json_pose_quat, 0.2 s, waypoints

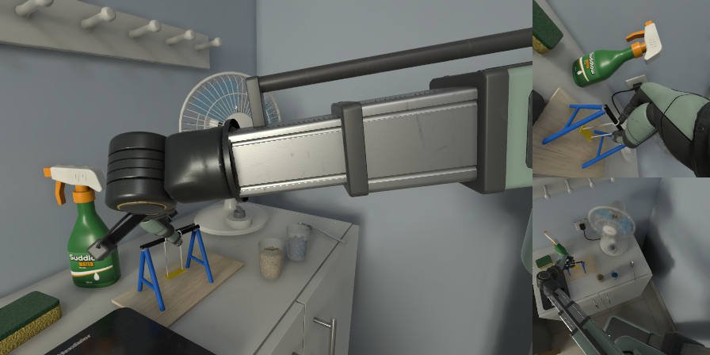R 563 -368 107, -38 -44 -82, 53 -82 20, 6, tips 15 31 124, 15 61 125, 6 43 68, -10 41 62. Camera 521 129 334, -24 -94 -25, -97 25 0
{"arm": {"position": [0.563, -0.368, 0.107], "rotation": [0.173, 0.922, 0.240, -0.249], "gripper": 0.006, "thumb": [0.015, 0.031, 0.124], "index": [0.015, 0.061, 0.125], "middle": [0.006, 0.043, 0.068], "ring": [-0.010, 0.041, 0.062]}}

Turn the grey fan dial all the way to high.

{"arm": {"position": [0.565, -0.365, 0.124], "rotation": [0.174, 0.921, 0.244, -0.249], "gripper": 0.015, "thumb": [0.015, 0.024, 0.124], "index": [0.015, 0.069, 0.125], "middle": [0.006, 0.042, 0.072], "ring": [-0.010, 0.040, 0.065]}}
